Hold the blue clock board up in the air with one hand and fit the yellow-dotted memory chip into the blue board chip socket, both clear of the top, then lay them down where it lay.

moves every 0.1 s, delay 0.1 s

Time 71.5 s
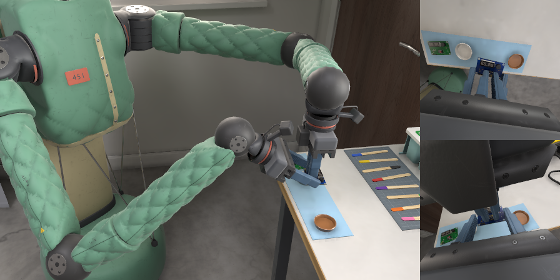C534 R561644430586551503503500400059e414689410 L559642429500600500502500400009e569611552

L499498500
hold
hold
R499498500
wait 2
L499499500
L499500499500499501500
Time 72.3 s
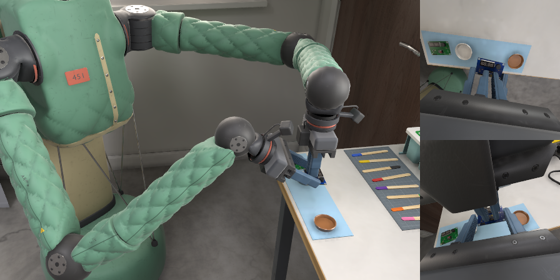C534 R561644430586551503503500400059e414689410 L559642429500600500502500400009e569611552

hold
L499500500
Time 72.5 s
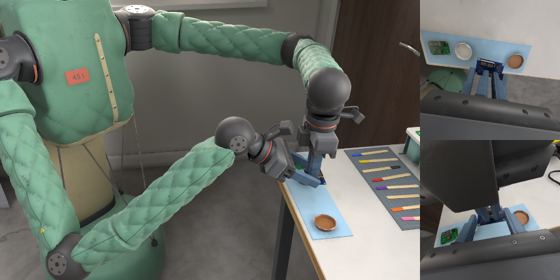C534 R561644430586551503503500400059e414689410 L560642428499600500503500400009e569611552

hold
L498500500
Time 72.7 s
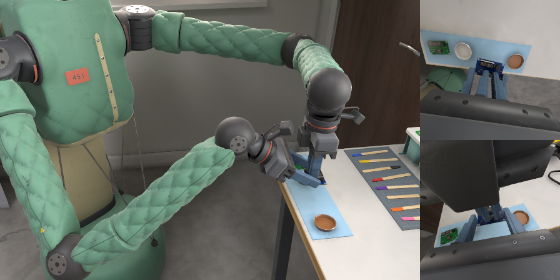C534 R561644430586551503503500400059e414689410 L560642428499600500503500400009e569612552

L498499500
hold
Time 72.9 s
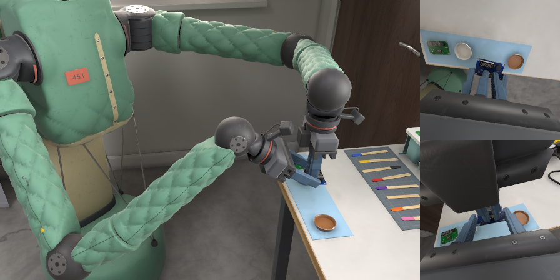C534 R561644430586551503503500400059e414689410 L560643428499600500503500400009e569612552

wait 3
L499501500
L499503500
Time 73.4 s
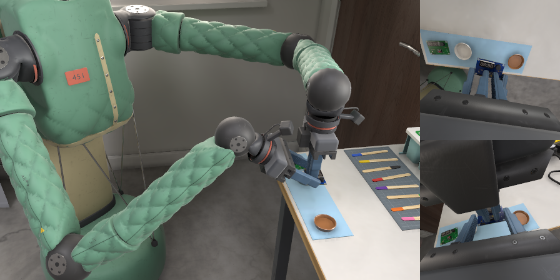C534 R561644430586551503503500400059e414689410 L560643428499600500503500400009e569612552

R499498500500500499500 L499505500
L499506500
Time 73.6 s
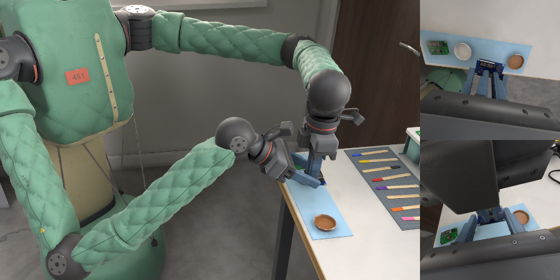C534 R561644430586551503503500400059e414689410 L560643428499600500503500400009e569612552

L499507500
L499508500
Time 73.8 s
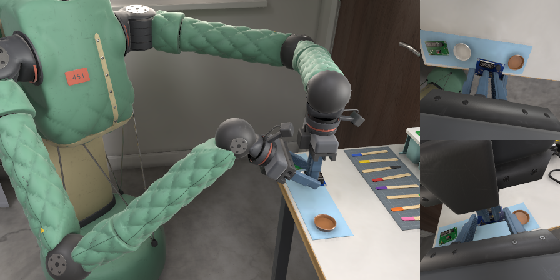C534 R561645430586551503503500400059e414690410 L560644428499600500503500400009e569612552

L499508501
L499509501
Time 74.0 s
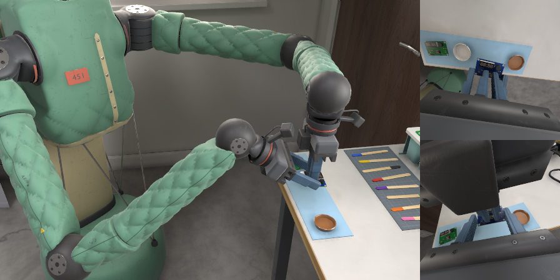C534 R562645430586551503503500400059e414690410 L560644428499600500503500400009e569613552

R497493500
hold
hold
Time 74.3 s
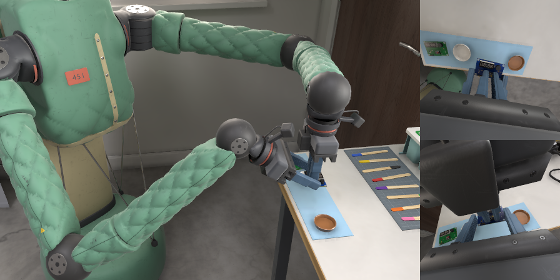C534 R562645430586551503503500400059e414690410 L560644428499600499503500400009e569613552

hold
L498505500
L498502501
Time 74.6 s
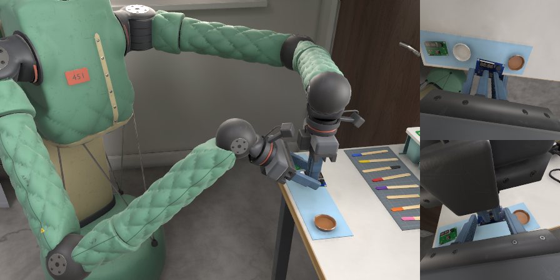C534 R562645430586551503503500400059e414690410 L560644428499600500503500400009e569613552

L497499501
L497497501e499499495
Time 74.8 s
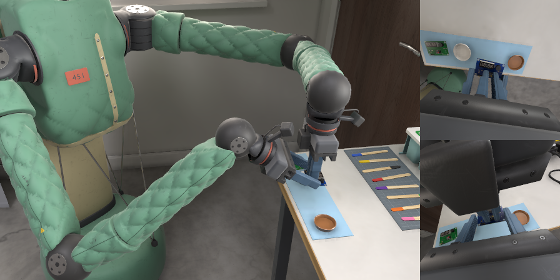C534 R561644430586551503503500400059e414689410 L560643428499600500503500400009e569612552

L498497500
L498497500
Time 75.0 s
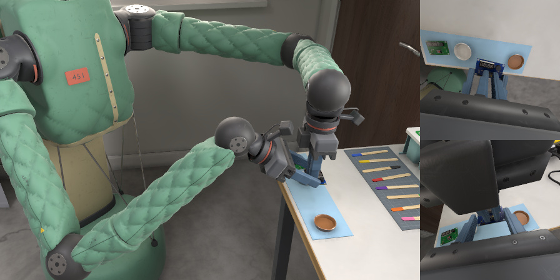C534 R561643430587550503503500400059e414689410 L560643428499600500503500400009e569611552

hold
L499497501
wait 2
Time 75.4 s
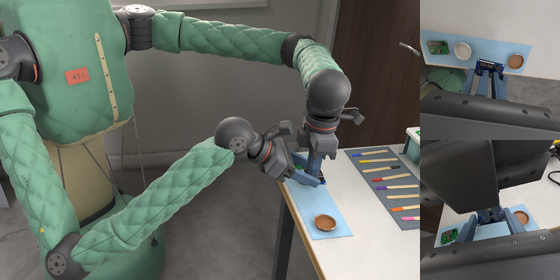C534 R561643430587550503503500400059e414689410 L560643429499600500503500400009e569611552

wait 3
L499498500
L499499500501500500510
L498499500501500500504
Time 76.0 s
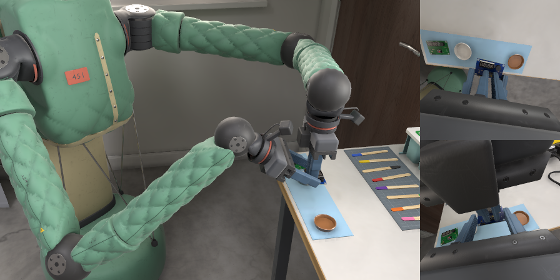C534 R561644430587550503503500400059e414689410 L560643428499600500503500400009e569611552

hold
hold
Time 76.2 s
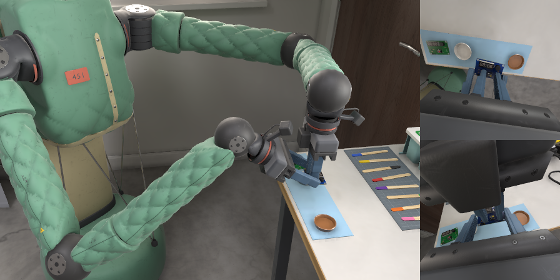C534 R561644430587550503503500400059e413689410 L560643428499600500503500400017e569611552

L499498501
hold
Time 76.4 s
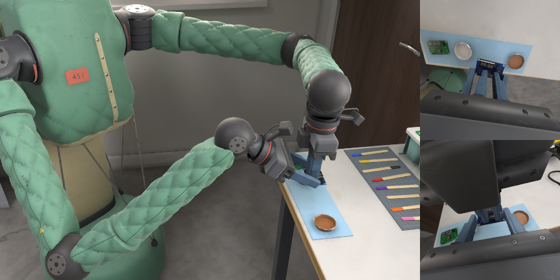C534 R561644429587550502503500400059e413689410 L560643429499600501503501400013e569611552

L499497500
L498490500
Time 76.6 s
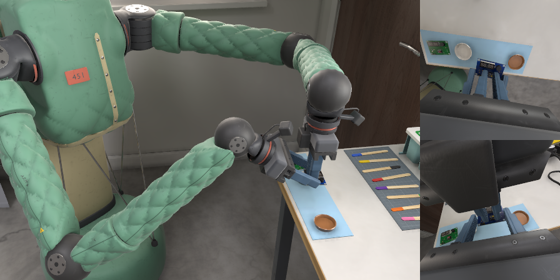C534 R561644430587550502503500400059e413689410 L560643429499600501503501400013e569611552

R499499500 L498482501499500500540
R500502501 L499472504497500500540
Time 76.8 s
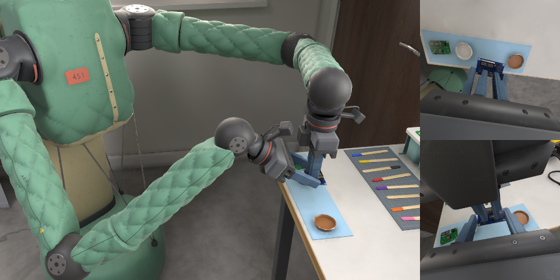C534 R561644429587550503503500400059e413689410 L560640429499600500503500400013e569610552

R502507501 L501467508495500501540
R503512501 L502464512490500503540
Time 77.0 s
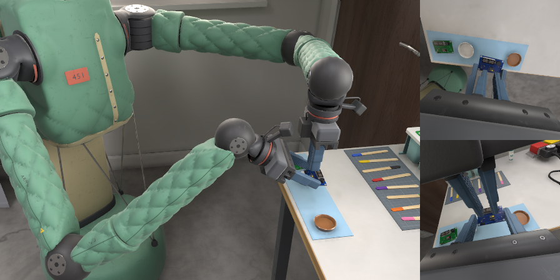C534 R562645430587550503503500400059e413690411 L560633430498600497503497400036e570608554

R504515500e498509508 L502468514485500505524
R504519500 L504471518481500505500e505507541
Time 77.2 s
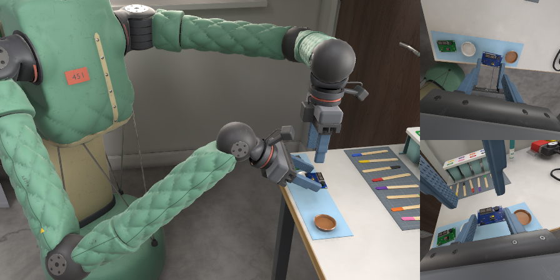C534 R563649430587550503503500400059e413692412 L561626433495599486504487401060e571608561

R504521500501500499500 L504474520481501505500
R503520499 L504476521482500505500
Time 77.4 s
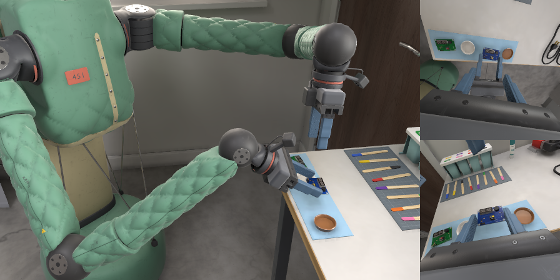C534 R564653430587550503503500400059e412694414 L562621437492596473504473404060e572609571

R502519499 L503481519485500505500
R500515500 L502489512491500503500
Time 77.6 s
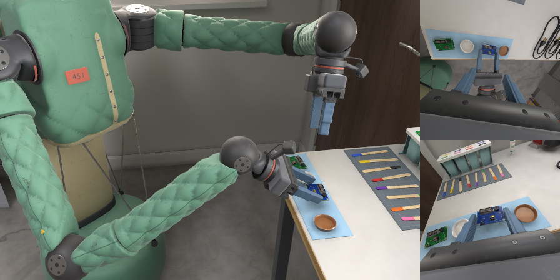C534 R565658430587549503503501400059e410695415 L563618441488592463505463407060e572611579

R499512500
R499508499
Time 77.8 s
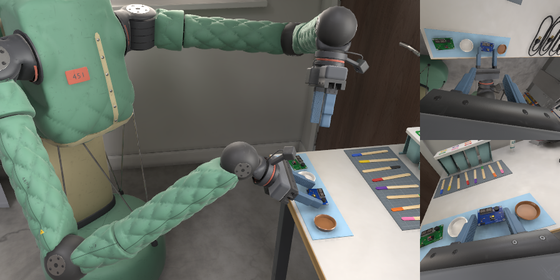C534 R565661430587549503503501400059e409697415 L563617442487591460505460408060e572612582

R499506499
R499502501
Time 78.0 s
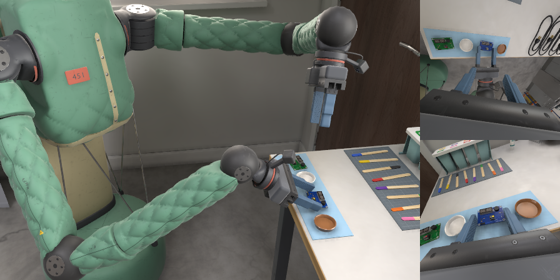C534 R565662429587549503503501400059e409697416 L563617442487591460505460408060e572612582

hold
L499498500
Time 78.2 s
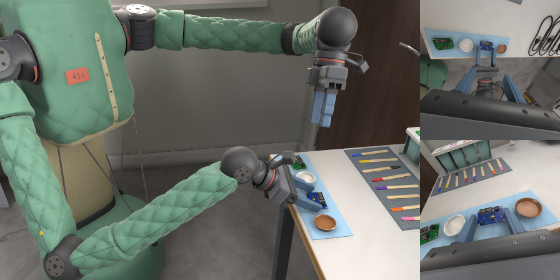C534 R565662430587549503503501400059e409697416 L563617442487591460505460408060e572612582

L499498500
hold
hold
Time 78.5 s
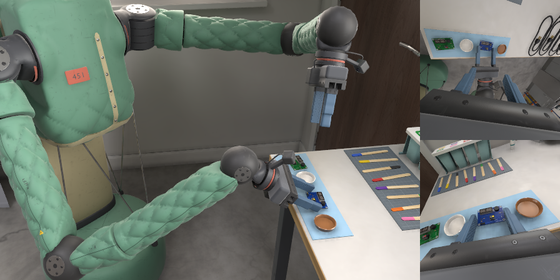C534 R565662430587549503503501400059e409697416 L563617442487591460505460408060e572612582

hold
hold
L498499499
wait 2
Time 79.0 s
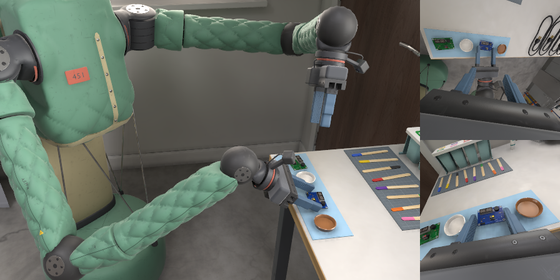C534 R565662430587549503503501400059e408697416 L563617442487591460505460408060e572612581

hold
R499499500500500500511
hold
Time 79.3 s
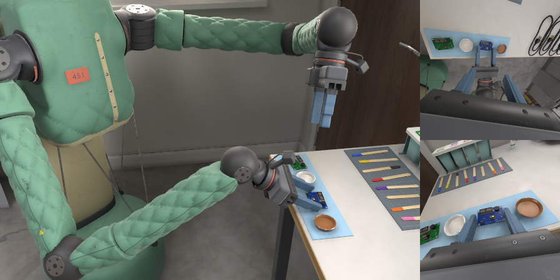C534 R565662430587549503503501400063e408697416 L563617442487591460505460408060e572612581

hold
hold
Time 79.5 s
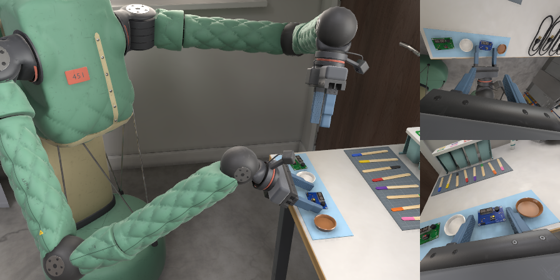C534 R565662430587549503503500400070e408697416 L563617442487591460505460408060e572612581

R497495499
R495489499
R489480499501500501500
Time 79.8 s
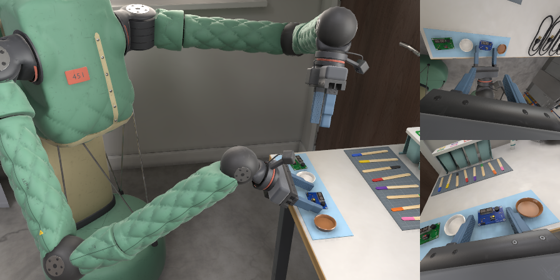C534 R564662430587549503503501400070e408697415 L563617442487591460505460408060e572612581

R482474500
R474471499500500502500
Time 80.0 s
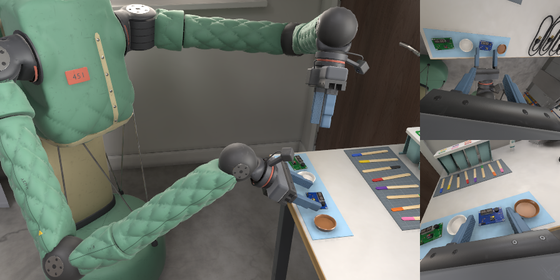C534 R562657429587550503503501400070e408696413 L563617442487591460505460408060e572612581

R466470499499500504500
R462472499499500505500
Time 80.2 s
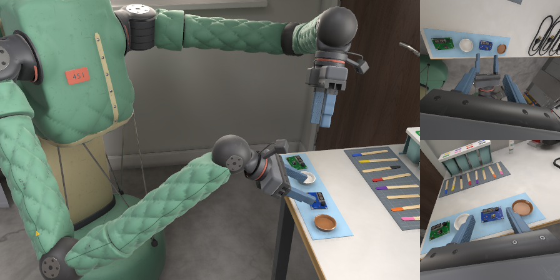C534 R557652429586551503503501400070e406694410 L563617442487591460505460408060e572612582

R462476499499500505500
R468482499499500504500
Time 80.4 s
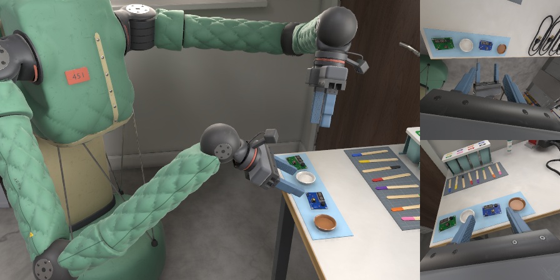C534 R549647429584554503503500400070e404692406 L563617442487591460505460408060e572612582

R474486499500500503500e494497493
R482490500500500502500
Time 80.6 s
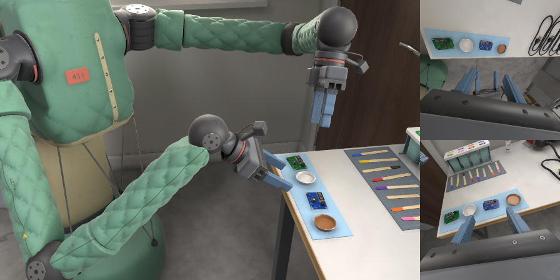C534 R542643429583556502503500400070e402691404 L563617442487591460505460408060e572612582

hold
hold
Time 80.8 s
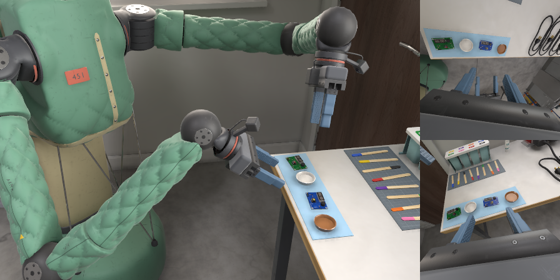C534 R540642429582557502503500400070e402691404 L563617442487591460505460408060e572612582

hold
hold
